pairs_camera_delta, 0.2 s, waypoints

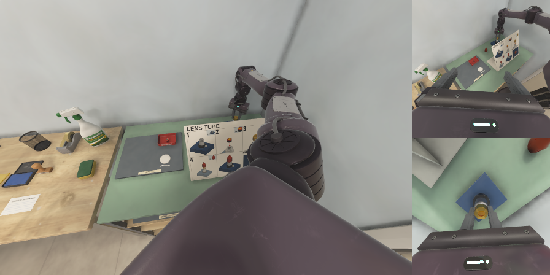R 192 -127 886, -1 64 77, -86 -40 32, 29. L -403 2 187, 43 -18 89, 82 49 -30, 110. Base. Head -50 51. Camera 710, 0 -63 -77

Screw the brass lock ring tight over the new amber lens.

R: position x=+0 y=+0 z=+0 rotation rx=+0.0 ry=-0.1 rz=+0.1 grip=+29 | L: position x=+0 y=+0 z=+0 rotation rx=+0.1 ry=+0.0 rz=+0.0 | base forward=+0 left=+0 turn_left=+0.1
